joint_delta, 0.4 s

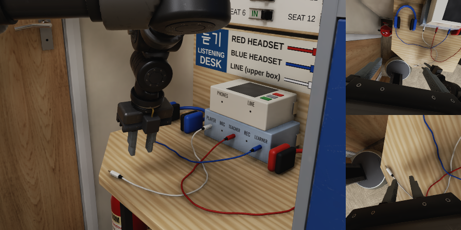R joints 94 36 -112 114 -54 -1 82, 470 -171 801, 1 30 -96, 99 -11 -2, 32. L joints 128 -9 -125 62 -74 52 156, 582 28 1084, 0 0 -100, 0 -100 0, 110. Torso joints 656. Camera 122 -839 1166, 51 78 -36, 84 -55 0

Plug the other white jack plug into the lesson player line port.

R453485475512564510295500 L503499498498499504498500 T497
